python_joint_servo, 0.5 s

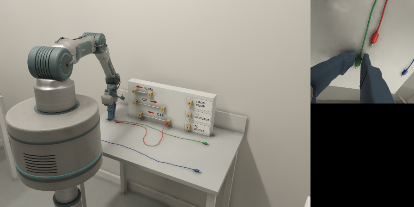R joints 6 85 58 -1 58 -90, 606 -67 823, -36 3 -93, -93 10 36, 16. Torso joints 410. Base. Camera -914 -456 1615, 91 6 -41, 7 -100 2
arm.servo_j([0.111, 1.482, 1.014, -0.015, 1.006, -1.566])
arm.gripper.move(0.016)
torso.move(0.410)
base.move(0.000, 0.000, 0.000)

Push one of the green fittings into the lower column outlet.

arm.servo_j([0.111, 1.510, 1.003, -0.016, 0.988, -1.564])
